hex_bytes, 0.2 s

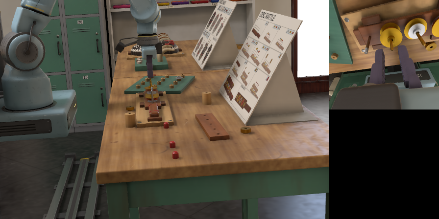R -65 312 1730, 0 100 0, 6 0 -100, 21. Base. Camera 405, -1 25 97, 100 6 0

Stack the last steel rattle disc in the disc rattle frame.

8966A373F800800800B54800800800
